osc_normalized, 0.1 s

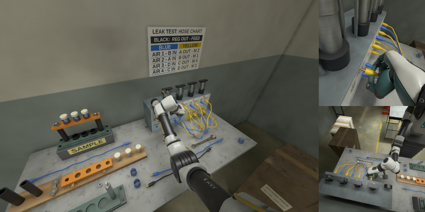R 649 -387 984, 39 3 -92, 8 -100 0, 2, tips 17 34 106, 18 58 108, 7 45 63, -10 43 56, -22 42 50. Base. Head -22 33. Camera 83 -38 1500, 77 -31 -56, -38 -93 1

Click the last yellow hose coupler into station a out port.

[0.028, 0.005, 0.003, -0.003, -0.006, 0.000, 1.00, 0.000, 0.000, 0.000, 0.000, 0.000, 0.000, 0.000, 0.000, 0.000, 0.000, 0.000, 0.000, 0.000, 0.000, 0.000, 0.000, 0.000, 0.000, 0.000, 0.000]
